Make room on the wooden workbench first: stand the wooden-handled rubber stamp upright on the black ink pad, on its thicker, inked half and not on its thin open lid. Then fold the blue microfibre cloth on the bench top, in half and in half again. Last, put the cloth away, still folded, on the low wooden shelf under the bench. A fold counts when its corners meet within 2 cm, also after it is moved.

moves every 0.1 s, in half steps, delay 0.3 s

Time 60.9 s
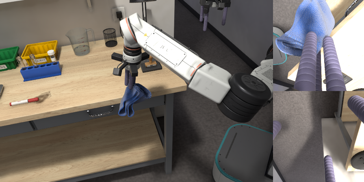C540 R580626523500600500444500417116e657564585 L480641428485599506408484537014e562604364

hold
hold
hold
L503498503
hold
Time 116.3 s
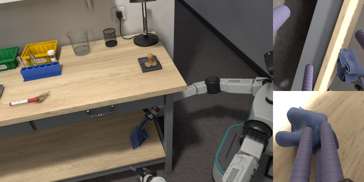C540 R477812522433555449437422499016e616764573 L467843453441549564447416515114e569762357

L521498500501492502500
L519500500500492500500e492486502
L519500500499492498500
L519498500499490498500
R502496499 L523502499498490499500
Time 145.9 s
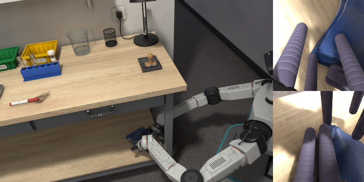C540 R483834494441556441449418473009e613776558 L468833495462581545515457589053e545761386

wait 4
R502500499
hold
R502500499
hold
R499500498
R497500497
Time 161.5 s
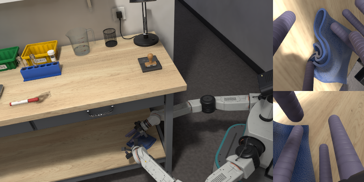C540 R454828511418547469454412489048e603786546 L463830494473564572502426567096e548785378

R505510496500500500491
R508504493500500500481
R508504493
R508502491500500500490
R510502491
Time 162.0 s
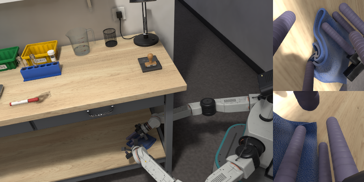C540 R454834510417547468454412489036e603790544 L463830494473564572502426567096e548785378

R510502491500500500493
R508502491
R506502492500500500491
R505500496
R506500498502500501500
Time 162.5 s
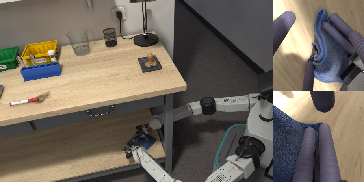C540 R456835508417547468454412489009e604790547 L463830494473564572502426567096e548785378

R504500499
hold
hold
hold
hold
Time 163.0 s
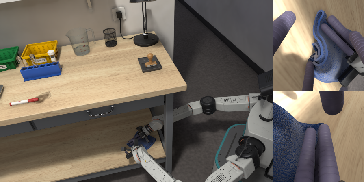C540 R456835507417546469455411488008e604790548 L463830494473564572502426567096e548785378

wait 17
R506488500
R509476501
R511464501
R515458500
R513460502
R511468501
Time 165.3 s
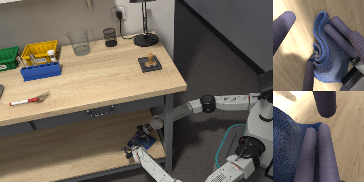C540 R457833507417546469455412488008e604788550 L463830494473564572502426567096e548785378

hold
R504492499
hold
hold
hold
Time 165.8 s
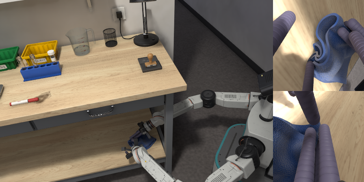C540 R459825507417547469455412488008e605782556 L463830494473564572502426567096e548785378

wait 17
R506490506
R513484515
R520476523
R522472525
R520474523
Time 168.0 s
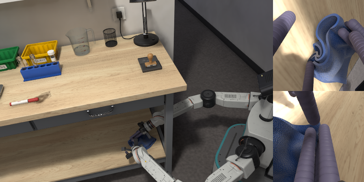C540 R460825508417546469455412488008e605782557 L463830494473564572502426567096e548785378

R515482516
R509488508
hold
hold
hold
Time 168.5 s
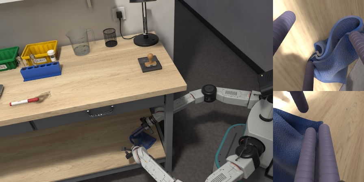C540 R464819514417546469455412488008e609777567 L463830494473564572502426567096e548785378

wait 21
R508502493
R517510487
R525518478e505496509
R528526475e505500509
R521534481
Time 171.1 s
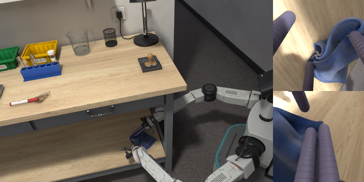C540 R465820513417547469455412488008e609777567 L463830494473564572502426567096e548785378

R512538490
R505536496
R502534499
R500524500
R500516500
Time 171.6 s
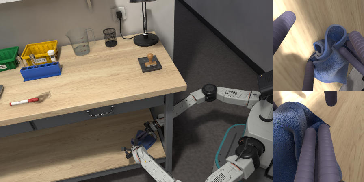C540 R470829508417547469455412488008e610778569 L463830494473564572502426567096e548786378

R501510502
hold
hold
hold
hold
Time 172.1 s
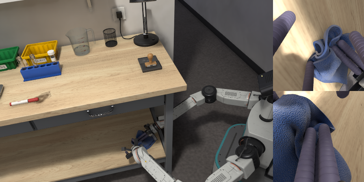C540 R470833509417546469455411488008e610782568 L463830494473564572502426567096e548786378

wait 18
R498506507
R493504512
R491504517
R489506520
R490506522
R490504522
R490504522
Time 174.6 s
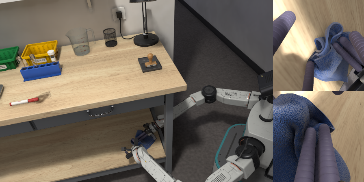C540 R468833511417546468455411488008e610781568 L463830494473564572502426567096e548786378

R491504519
R491504517
R492504515
R497504511
hold
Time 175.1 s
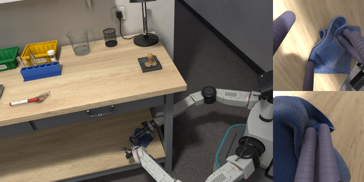C540 R465833515417546469455411488008e609782567 L463830494473564572502426567096e548786378

hold
hold
R502496501
R504484501
R508470500
R511458497
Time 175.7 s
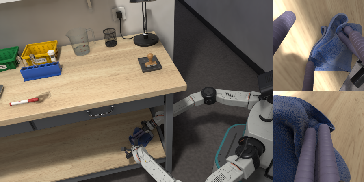C540 R464833517417546469455411488008e609783566 L463830494473564572502426567096e548786378

R513450494
R513450494
R513458496
R511470495
hold
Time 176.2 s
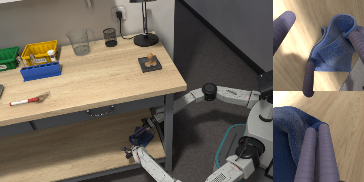C540 R466823516417546469455412488008e610776569 L463830494473564572502426567096e548786378

R502494499
hold
hold
hold
hold
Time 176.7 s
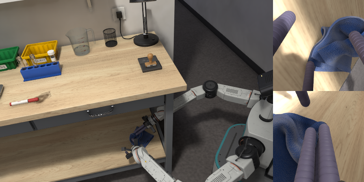C540 R468818515417547469455412488008e611772571 L463830494473564572502426567096e548786378

hold
hold
R501498502
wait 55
R499508496
R498518492
R495528489
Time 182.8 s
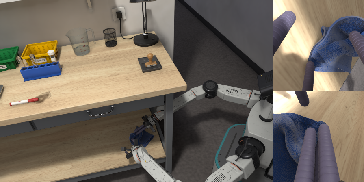C540 R468818516417547469455412488008e611772571 L463830494473564572502426567096e548786378

R494530487
R497526484
R504520484
R509512483
R512508484
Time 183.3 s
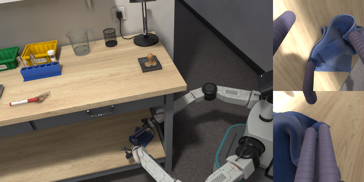C540 R466824513417547469455412488008e609775568 L463830494473564572502426567096e548786378

R512504486
R510504486
R508500491
hold
hold
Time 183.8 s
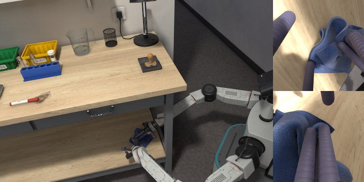C540 R468828509417546469455412488008e609777567 L463830494473564572502426567096e548785378

hold
hold
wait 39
L506500500494498506488
L512502498488496510475
L514506498486496510500
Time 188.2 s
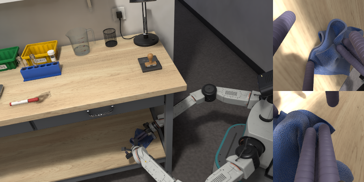C540 R469829508417546469455412488008e609777567 L463830494473564572502426567096e548786378

L515510500487498512464
L515504500487498512500
L514502498486498510492
L510504499484500503500
L506506500481502493492
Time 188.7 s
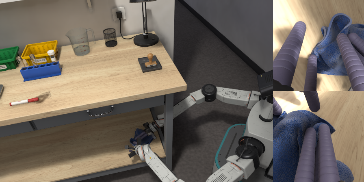C540 R469829508417547469455412488008e609777567 L466832494465568564506433574058e549784376

L506508500479502487500
L509508501479504487493
L508506500481504487500e480504537
L506504500482504489493
L508506500482506489500
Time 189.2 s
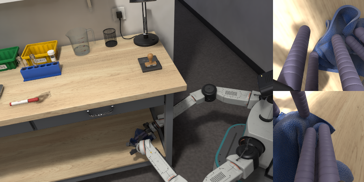C540 R469829508417547469455412488008e609777567 L468834494468579552505446584037e546783380

R502500499 L506504498483504491500
L504500499488502495500
hold
hold
L500500500500500500500
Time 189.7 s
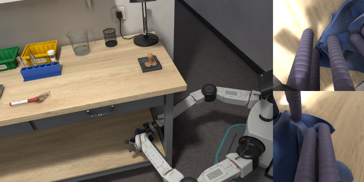C540 R469829508417546469455412488008e609777567 L470836494478589540504460592028e542782389

hold
L502498499
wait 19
L502500499496498501497
L503502497494496500493
L503502497492496500500
L504500499492496500495
